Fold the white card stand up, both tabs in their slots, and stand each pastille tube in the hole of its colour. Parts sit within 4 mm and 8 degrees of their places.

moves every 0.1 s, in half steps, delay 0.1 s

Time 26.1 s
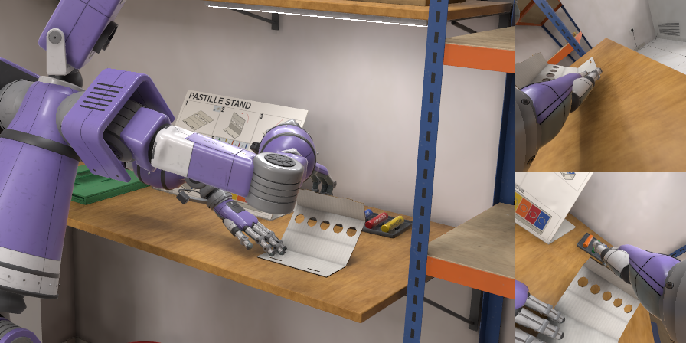C516 R533653722505600506559492580000t564596579i523580605m505584611r487577605e510610622 L495685719514599490420517558029t555396574i527357598m504346601r482356598e402630764

R540526553491500505500r500501500 Li500503503
R544516553493502505500 Lm499518517
R546510558493500505500
R546506558493500503500 Lr501505505
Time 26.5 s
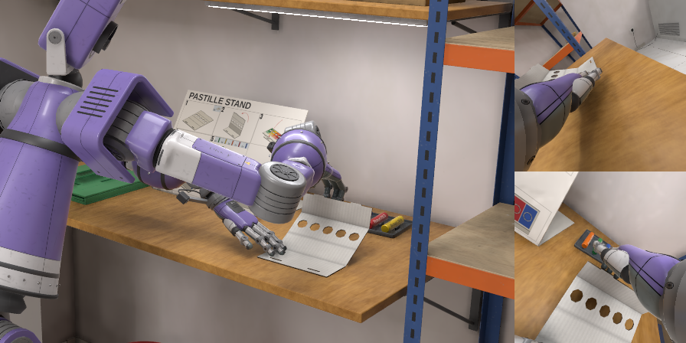C516 R541658732500600500559500580000t564596579i523580605m505584611r487578605e512619638 L495685719514599490420517558030t555396574i527357597m504345600r482356598e402630764

R546506556493500503500
R546506554493500503500 Lm500519517r501504505
R544506553493500503500 Li499503504m500519518
R536504544495502503500 Lm500520518
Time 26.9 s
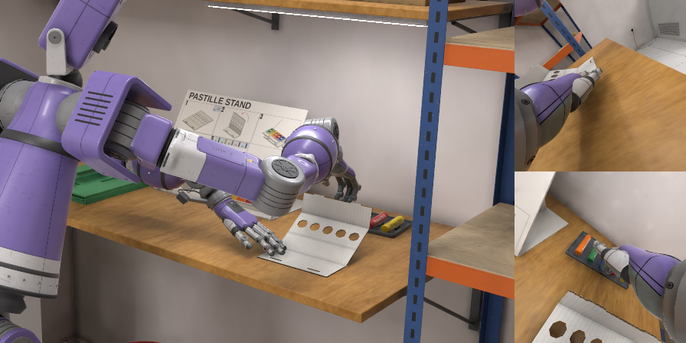C516 R550659743496600495559506581000t564596579i523580605m505584611r487578605e512621655 L495685719514599490420517558030t555396574i527357597m504345601r482355598e402630764

R526502530 Li499503503r501504504
R516500515498500500500 Lm499520518
R507500505 Lm499520518
R502502502 Lm499521518
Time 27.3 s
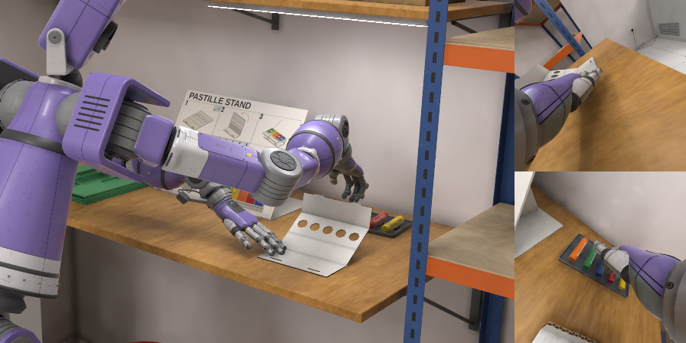C516 R554659749494600493559509580000t564596579i523580605m505584611r487578605e511620666 L495685719514598490420517558029t555396574i527357597m504346601r483356598e402630764

hold
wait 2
R504502501 Lr501503503
Lm500521518
Lm500522519
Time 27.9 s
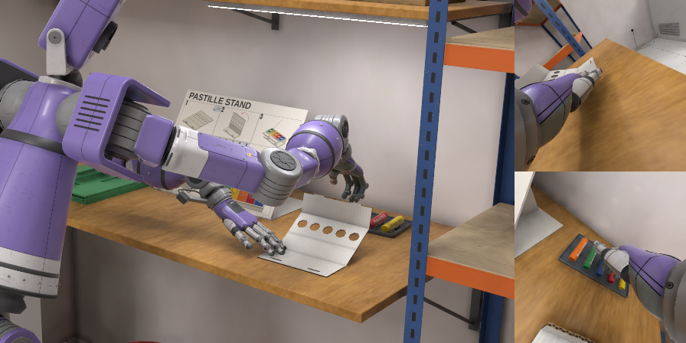C516 R554659749495600493559509580000t564596579i523580605m505584611r487578605e511620666 L495685719514598490420517558029t555396574i526358598m504346601r482356598e402630764

R502500502 Li500502503r500503503
hold
Li500501502r500502503
Rt502497502i499501502 Li500501501
Rt511478515i498506511m500491497r500496499
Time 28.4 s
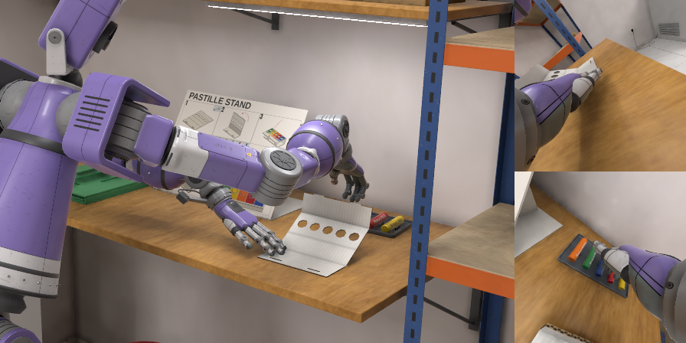C516 R554659749495600493559509580000t564596579i523580605m505584611r487578605e511620666 L495685719514598490420517558030t555396574i527357598m504346601r482356598e402630764

Rt506447534i495516519m500473486r501482495 Li500501500r501503503
Rt478420542i494518516m501465472r502468480 Li500501501m499523520
Rt443415528i495513507m502473472r503468469
Rt451443511i497505501r502482472 Lr500502502
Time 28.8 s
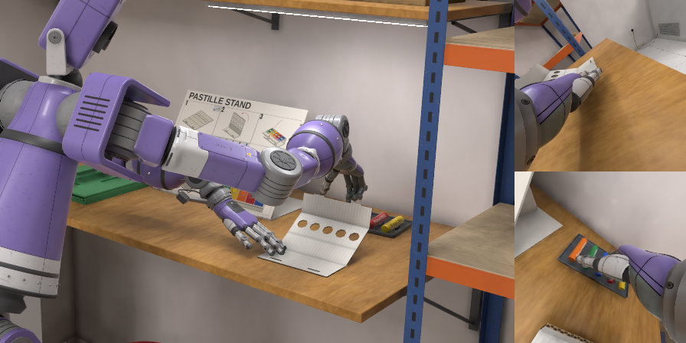C516 R554659749495600493559509580016t570546613i518598624m505557596r488558598e511620666 L495685719514598490420517558030t555396574i527357597m504346601r482355598e402630764

Rt468471498i498504499m500497492 Lm500524520
Ri499503499m500498494r500499493
Rt494496499r500500495
Lm500525521
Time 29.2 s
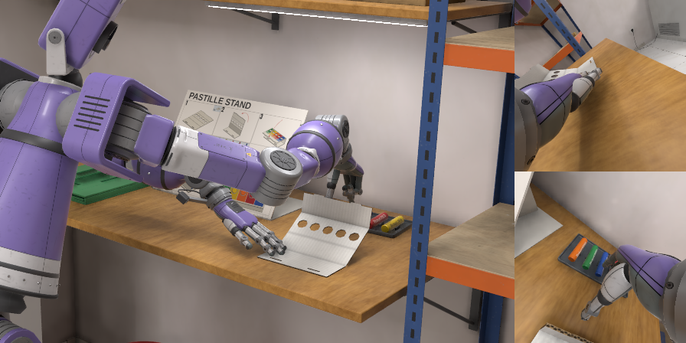C516 R554659749495600493559509580071t518489623i515605624m506545577r490540570e511620666 L495685719514598490420517558030t555396574i527357597m504346601r482355598e402630764

Rt498505501i500499500 Lr501502502
R498498498i500496501
R495494491t500507501i500496501
R490486484t500503501i500495501 Li500501501m499525521
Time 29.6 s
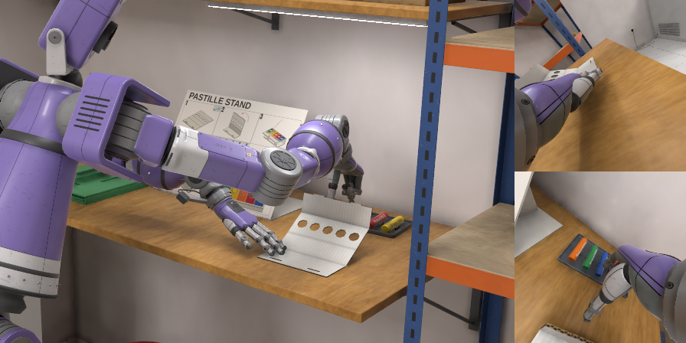C516 R554659749495600493559509580067t515491624i515603624m506544574r490541567e511620666 L495685719514598490420517558030t555396574i527357597m505346601r483356598e402630764

R483480479t500507502i500490502m500500499r500500499
R482476475t500501500i500497500m500500501e510490463 Lm499526521
R482476475t500501501i500496501m501500500
R480474471t500495499i500503499m500500501
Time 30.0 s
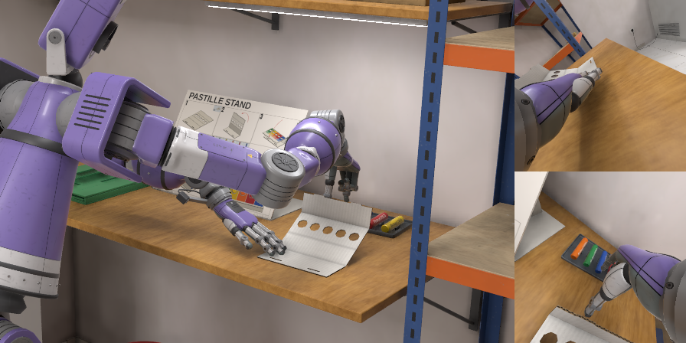C516 R551655745495600493559508580057t515497625i515595626m506544574r490541566e512619660 L495685719514598489420517558030t555396574i527357597m504346601r483356598e402630764

R477472468t500499500i500501500 Li500501500r500501501
R475470464t500503501i500493501m500500499r500500499
R472468459t500513502i500484502m500500497r500500497 Lm500527521
R468472457t500515502i501481501 Li499502502r500501502
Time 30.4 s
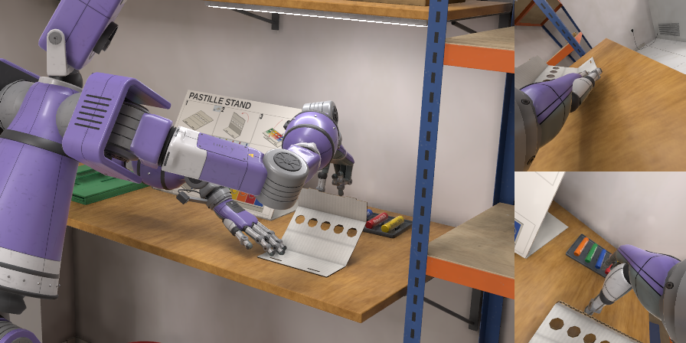C516 R546649738495600493559508580056t515498626i515595626m506544574r490541565e514617652 L495685719514598489420517558029t555396574i527357597m504346601r482355597e402630764

R467476454i501488500m500500497r500500497 Li499501502
R465484452t500504500i500496500m500500497r500500497
R465486450t499490496i499511498m500500503r500500504 Li500502502m500527522r500501500
R463496450500500500500t500481494i499517498 Li500500501
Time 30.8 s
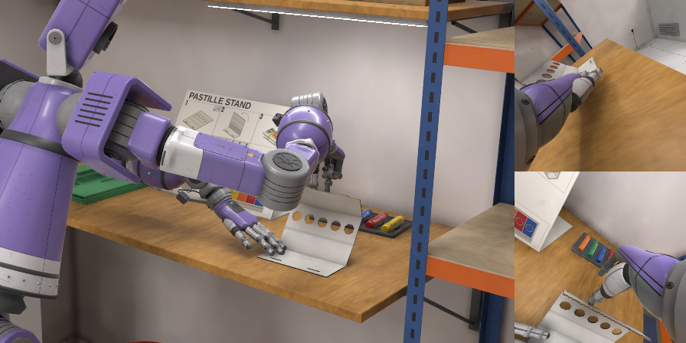C516 R539644728496600493559508580029t515516628i516577627m506544570r490541561e514614641 L495685719514598489420518558029t555396574i526357597m504346601r482355598e402630764

R462502448502500498500t500476494i499518498
R465512450504500499500t500479496 Li500499500r500501502
R467516452507500497500t501485497i500504500 Li500502502r500502503
R472522459507500495500t501491498 Li500504503r500501502
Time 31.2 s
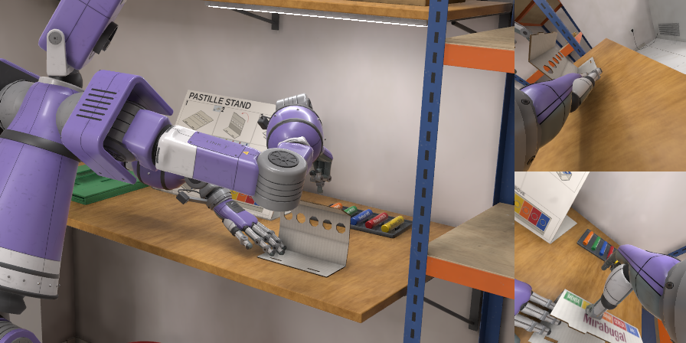C516 R532643718497600495559506580060t515495622i515596625m506544574r490541566e512610628 L495685719514598489420517558030t555396574i527356597m504346601r482355597e402630764

R477526468509500493500t502496499 Li500504503m499528522
R480532473509500495500t502501501 Li500499498r501500500
R482534475509500495500t500501501 Li501498497
R485538479507500495500t501507502 Li501498496r499500500
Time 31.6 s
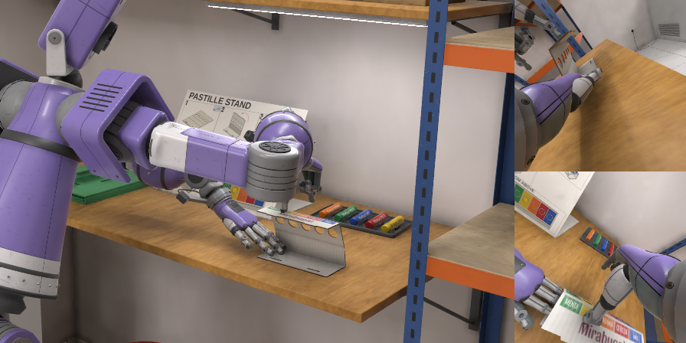C516 R526648710501600500560499580069t515486620i515597625m506544574r490541566e508602615 L495685718514598489420518558028t555396574i526358599m503347602r484356599e402630764

R487542482507500495500t500505502 Li501499497m501527521
R490544484509500495500t500506502 Li502499496r497500499
R492544489511500494500t500507502 Lr497502501
R497542493t500508502 Li501502499r497500499
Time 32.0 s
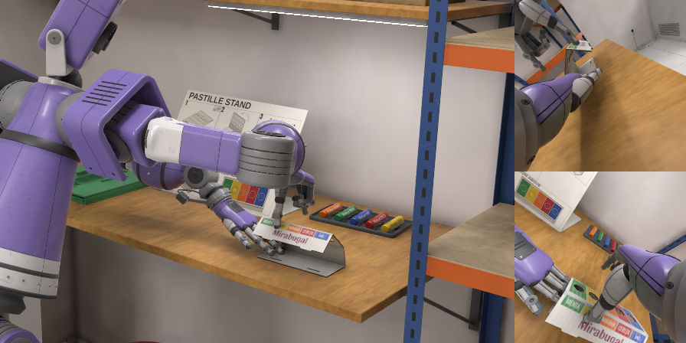C516 R523655706504600505559494580069t515487622i515597625m506544574r490541566e505595610 L495685718514598489420518558029t555396574i526357598m503347602r484356598e402630764

R499542496t500508501 Li500500501m502527522
R502536500t501507501 Li500499501r498501501
R506528503500500500500t501506501 Lr499501501
R505518505t501505501 Lm501528522
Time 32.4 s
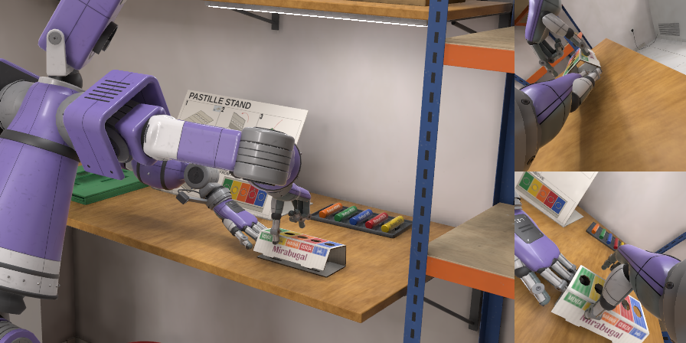C516 R521662704506600508559490580062t514494623i515597625m506544574r490541566e505595609 L495685719514598490420518558030t555396574i527357596m504346601r482356597e402630764

Rt501506501
R504504503500500500500
Rt501505501 Lm501529522r500501502
hold
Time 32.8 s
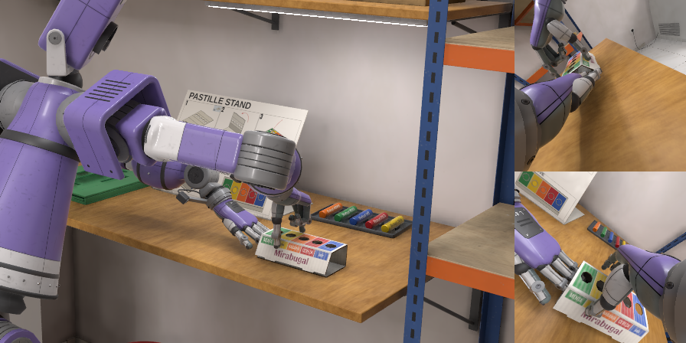C516 R522664705505600507559491580058t515497624i515597625m506544574r490541566e505596609 L495685719514598490420518558030t555396574i527356597m504346601r481356598e402630764

Rt501504501 Lr501500501
Lr501500500
Lr501499499
hold
